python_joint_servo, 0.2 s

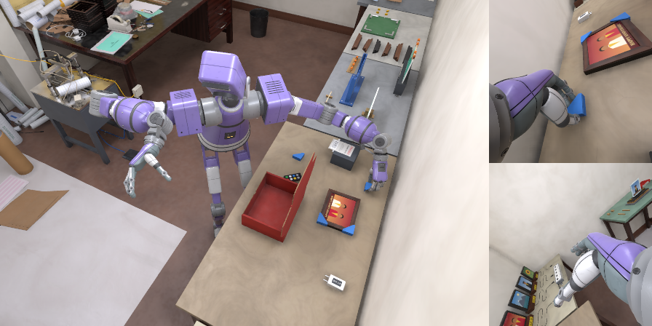R joints 43 111 13 138 -123 78 -19, 464 -345 454, 91 20 -35, 19 -98 -6, 96, tips 15 -12 123, 21 106 124, 4 106 125, -13 107 122. L joints 14 62 27 70 88 -68 -51, 395 600 25, 0 0 -100, -96 27 0, 28, tips 15 -22 124, 24 -69 125, 6 -60 126, -10 -40 66. Torso joints 438. Base. Camera 1100 -219 1269, -61 17 -77, 26 97 1
right.servo_j([0.752, 1.937, 0.229, 2.405, -2.143, 1.354, -0.335])
right.gripper.move(0.096)
right.move_thumb(0.015, -0.012, 0.123)
right.move_index(0.021, 0.106, 0.124)
right.move_middle(0.004, 0.106, 0.125)
right.move_ring(-0.013, 0.107, 0.122)
left.servo_j([0.241, 1.090, 0.480, 1.224, 1.528, -1.189, -0.887])
left.gripper.move(0.028)
left.move_thumb(0.015, -0.022, 0.124)
left.move_index(0.024, -0.069, 0.125)
left.move_middle(0.006, -0.060, 0.126)
left.move_ring(-0.010, -0.040, 0.066)
torso.move(0.438)
base.move(0.000, 0.000, 0.000)

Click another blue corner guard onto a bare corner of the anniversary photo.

left.servo_j([0.235, 1.096, 0.491, 1.233, 1.529, -1.196, -0.878])
left.gripper.move(0.012)
left.move_thumb(0.015, -0.027, 0.123)
left.move_index(0.024, -0.066, 0.125)
left.move_middle(0.006, -0.059, 0.124)
left.move_ring(-0.010, -0.040, 0.063)
